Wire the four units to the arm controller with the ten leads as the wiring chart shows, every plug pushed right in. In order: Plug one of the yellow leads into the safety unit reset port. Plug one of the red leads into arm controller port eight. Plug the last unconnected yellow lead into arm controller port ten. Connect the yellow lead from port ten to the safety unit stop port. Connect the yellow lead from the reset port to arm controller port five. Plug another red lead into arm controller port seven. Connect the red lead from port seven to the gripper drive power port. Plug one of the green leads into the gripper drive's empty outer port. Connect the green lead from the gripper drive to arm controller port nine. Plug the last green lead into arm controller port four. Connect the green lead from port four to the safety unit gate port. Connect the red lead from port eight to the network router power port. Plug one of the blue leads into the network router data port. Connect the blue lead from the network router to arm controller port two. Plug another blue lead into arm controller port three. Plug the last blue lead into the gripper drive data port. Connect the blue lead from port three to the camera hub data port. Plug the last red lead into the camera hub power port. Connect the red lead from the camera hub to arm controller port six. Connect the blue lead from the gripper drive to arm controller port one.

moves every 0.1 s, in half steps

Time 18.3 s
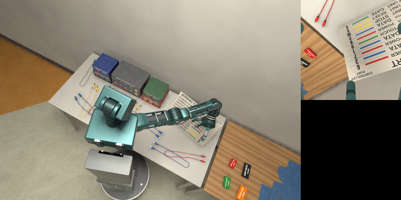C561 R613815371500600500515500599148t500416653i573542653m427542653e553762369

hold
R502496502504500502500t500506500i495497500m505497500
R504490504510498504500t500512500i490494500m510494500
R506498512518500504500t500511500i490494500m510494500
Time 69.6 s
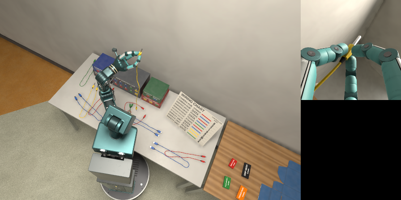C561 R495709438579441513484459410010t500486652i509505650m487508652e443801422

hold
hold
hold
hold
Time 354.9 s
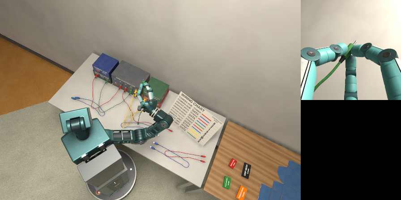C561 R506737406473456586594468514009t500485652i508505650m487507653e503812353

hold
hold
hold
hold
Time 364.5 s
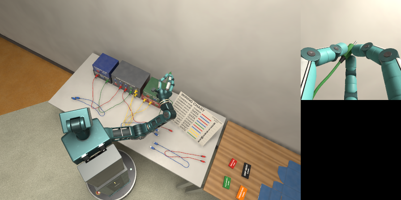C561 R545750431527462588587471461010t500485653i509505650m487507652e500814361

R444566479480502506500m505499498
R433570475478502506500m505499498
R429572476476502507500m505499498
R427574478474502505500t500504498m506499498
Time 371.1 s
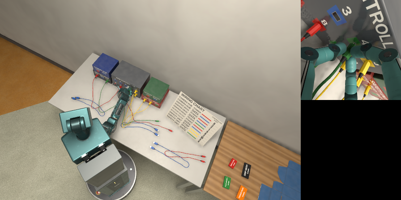C561 R479879480541557571589459482012t500483652i507504648m485509652e443855379

R490504482530496483500t500502500i506503504m501499500
R492510484530496483500t500503499i503502502m503499499
R494516486526498485500t500506497i497498499m507496496
R498510492516498492500t500501500i501501501m501500500
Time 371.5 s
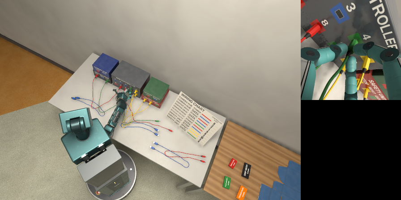C561 R477880477545536582585454474011t500486651i511506651m487507651e437860367

R498502498t500502499i498499499m503498499
R500500500500500500500t500502500i497498499m503498499
Rt500504499m505497498
Rt500499501i502501502m498501502
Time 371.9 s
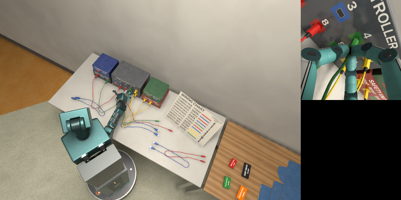C561 R477880477544534583585453474005t500488651i508505650m490505650e437861366

Rt500498501
R500498500t500502500i499499500m502499500
R500496500t500506497i493496496m508496496
R500494500t500508497i491495495m510494495
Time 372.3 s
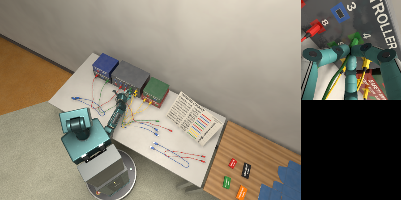C561 R477880477544534583585453474004t500489651i508504650m491505651e437861366

R500494500t500505498i494497497m507496496
R500496500t500503499i496498499m505497498
R502498502t500504498i496498498m505497497
R504498508
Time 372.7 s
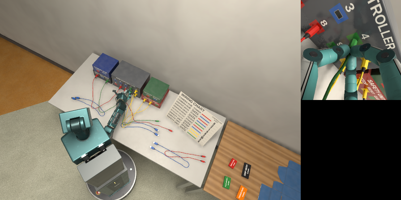C561 R477879477544534583585453474003t500489651i507504650m491505651e437861366

R506500512t500505498i495497498m507496497
R508500516t500506497i494497497m508496496
R512500520t500507497i493496496m509495495
R512502522i495497497
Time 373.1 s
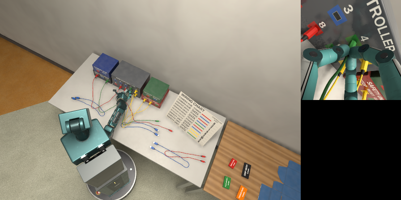C561 R478879478544534583585453474001t500489651i504503649m490506651e438860368

R512500520
R510500516
Rt500503499i500500501m505497498
hold
hold
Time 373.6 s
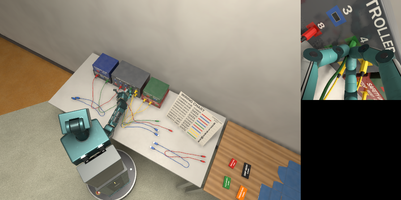C561 R478879479544535583585454474001t500489651i504503648m490506651e439860369

R506500510
R502500504
Rt500501499i502501501m503499498
Rt500497500i507504503m498501500
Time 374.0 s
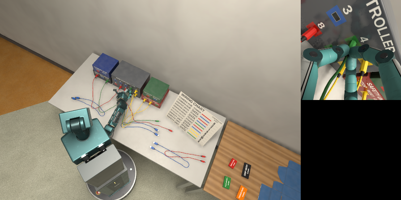C561 R478879479544534583585453474002t500488651i505503649m490506651e438860368

Rt500494501i510506504m495503501
Rt500494501i509505503
Rt500495501m495503501
R500500500i504502501m496502501
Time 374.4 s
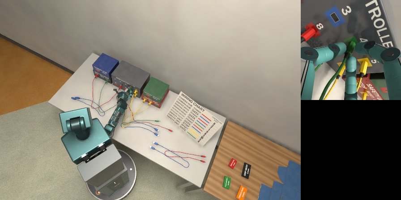C561 R479879480544534583585453474018t500482652i514508652m485509652e438860369

R496492492t500497500i504502500m496502500
R492484486498500500500
R488476478492500504500
R485470472486500508500
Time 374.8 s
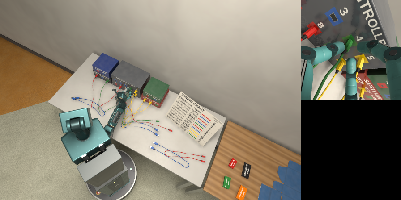C561 R476875476544538581586454476024t500480652i518510652m482510652e438860367

R487470472484500508500
R489474476484500508500
R492482482488500506500
R494486488492500504500
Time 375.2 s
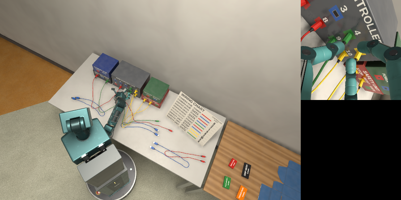C561 R474870471541548577588457480024t500480652i518510652m482510652e438860368

hold
R500496498498500500500
R500500500
hold
hold
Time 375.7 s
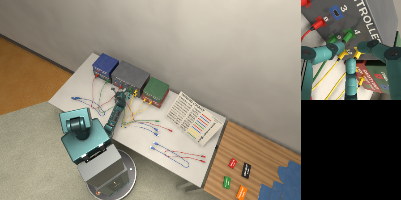C561 R474870471541550576588457481024t500480652i518510652m482510652e439860369

hold
R512488492500508502500
R530476483500516502500
R553472475502522502500
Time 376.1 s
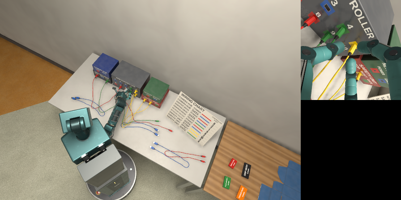C561 R478866468546550573587458474024t500480652i518510652m482510652e439859369

R573474466502528504500
R585486460500532504500
R587498454498532502500
R585514448498532502500
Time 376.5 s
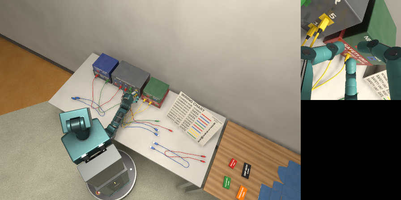C561 R497864459560552561580460455025t500480652i518510652m482510652e443859368

R577526442500534502500
R567540437498536502500
R559550433498536502500
R548554431498536502500
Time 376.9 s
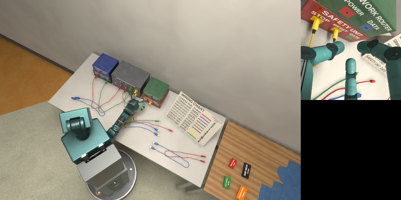C561 R512874444573554543566461436025t500480652i518510652m482510652e443861363

R538554427498536502500
R534552427498536502500
R532546429496536500500
R531542433496536500500
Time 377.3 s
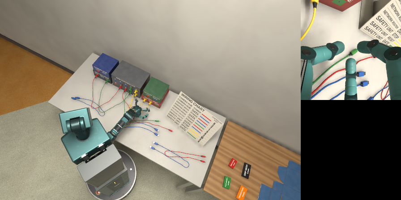C561 R520885428581555520547460422025t500480652i518510652m482510652e439863356

R529540441498536502500
R529538455498534502500
R529536469498530500500
R526528483498524500500
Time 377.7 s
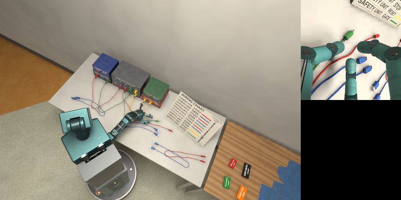C561 R526892419583556502530459414025t500480652i518510652m482510652e438863355

R518520492498516500500
R510510498
R502504500500502500500
hold
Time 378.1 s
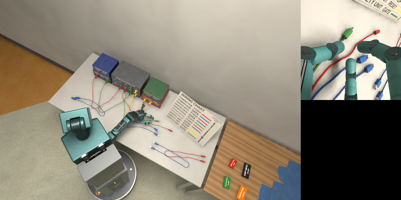C561 R528895418583556495523459412025t500480652i518510652m482510652e440863357

hold
R518500500
R538502501
R552502503
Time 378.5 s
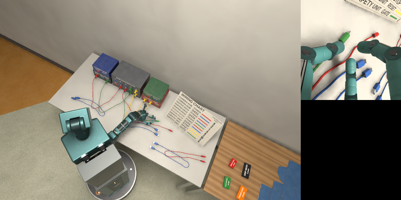C561 R533895418583556495523459412025t500480652i518510652m482510652e442862358

R556504505
R548508503
R534516501
R516526502
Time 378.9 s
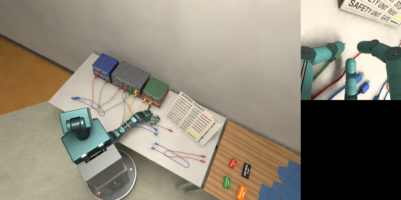C561 R543898419583556495523459412025t500480652i518510652m482510652e449859362

R500532500
R494530500
R494524500
R498514500
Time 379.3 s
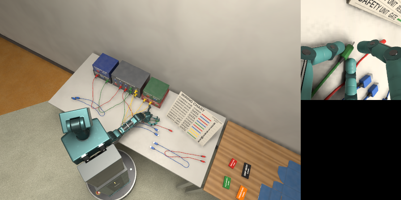C561 R542903419583556495523459412024t500480652i518510652m482510652e449859362

hold
hold
Rt500502500i498499500m502499500
Rt500504500i496498500m503498500
hold
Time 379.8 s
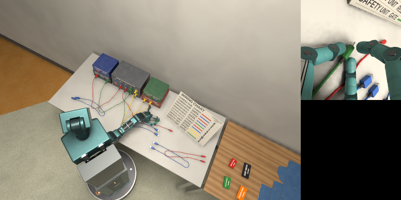C561 R542904419583556495523459412019t500483652i516509653m484509652e449859362

Rt500504501i496497500m503498501
R500504500m503498501
R500506500t500501500m501500500
R500508500t500505498i493496497m506497497
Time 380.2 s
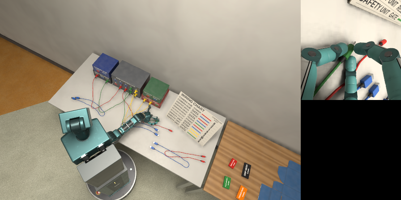C561 R542904419583556495523459412013t500485653i512507652m486508653e449859362

Rt500509496i489494495m511494495
Rt500510496i488493494m512493494
hold
R498504500i497498498
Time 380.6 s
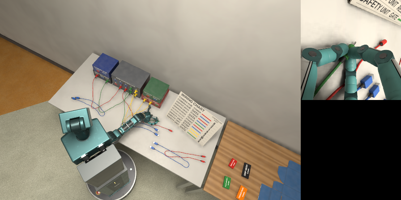C561 R542904419583556495523459412004t500487652i503502648m487507652e449859362

R498494498t500507497i499500500m509495496
R496482498t500506497i501500500m508496496
R496472500t500505498i503502502m505497498
R494470500t500504498i504502502
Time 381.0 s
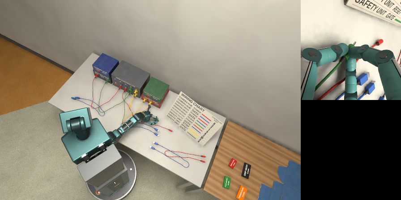C561 R541900419583556495523459412006t500486653i504503649m487508653e448859362

R494472500m504498498
R496476500t500503499i503502502
R498486500m503498499
hold
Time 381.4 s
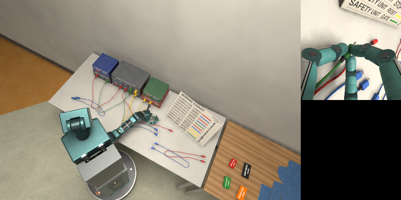C561 R540896418583556495523459412009t500486653i508504651m486508653e448860362

hold
R498496502500496498500t500502499i501501500
R496492504500490498500m503498498
R494488506500484500500i502501500
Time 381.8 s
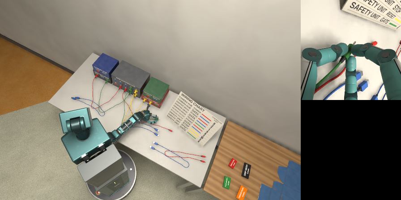C561 R540895419583556500527459413010t500486653i509505651m486508653e447860361

R494486508500478500500m503499499
R494484508500474500500m503498499
R492482510500470502500t500504498i498499499m506497497
R492482512500468500500i497498499
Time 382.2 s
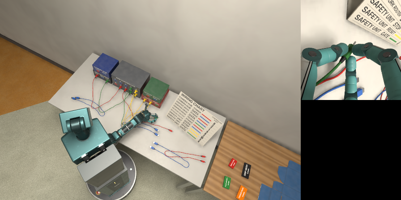C561 R538891422581556517545459421010t500486653i509505651m486508653e447861359

R492484514500468500500t500504498
R492488514500468500500
R494490518500468500500
R496494518500470500500
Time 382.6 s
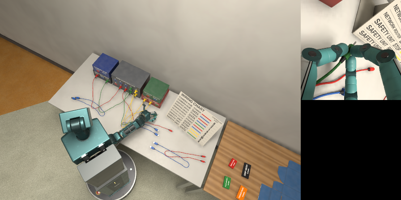C561 R536889426575556536562459434008t500486653i507504650m487508653e449860358

R496498520500470500500
R496502520500468500500
R498504522498468500500
R501508524498470500500
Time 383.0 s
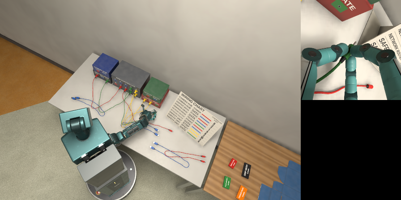C561 R536889431565556552576458450008t500486653i507504650m487508653e454858359

R501512526500468502500
R501514526500468502500
R501516528500470500500
R501518528500470500500
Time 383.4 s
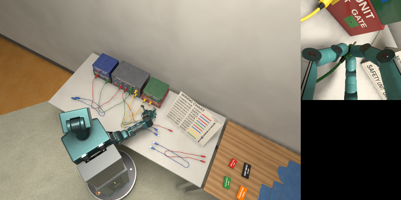C561 R535893438551556565585458469008t500486653i507504650m487508652e462854362

R503518528500470500500
R502514522498478500500
R500510514500484500500
R500508510500488500500
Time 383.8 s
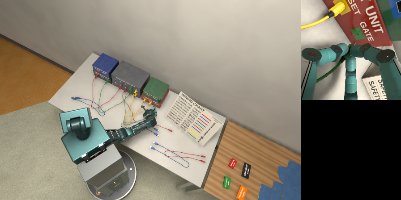C561 R535896442540556573589458483008t500486653i507504650m487508652e470848366

R500506506500492500500
R500502504
hold
hold
hold
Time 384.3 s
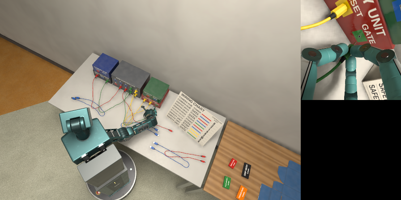C561 R535896443538556574590458485008t500486653i507504650m487508652e472847367

R506498512498500502500
R510500522496500504500
R510500520
R506500514
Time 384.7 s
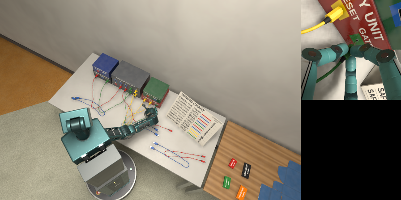C561 R537897446537558573590460486008t500486653i507504650m487508652e475843370

R504498510
R502500508
R504500506
R504500508
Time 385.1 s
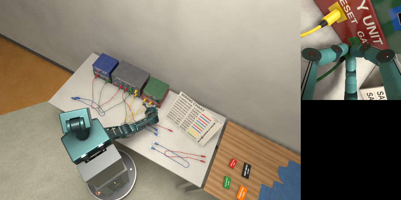C561 R538897448537558573590460486008t500486652i507504650m487508652e477840371

R506500510
R506500510
hold
Rm504498499
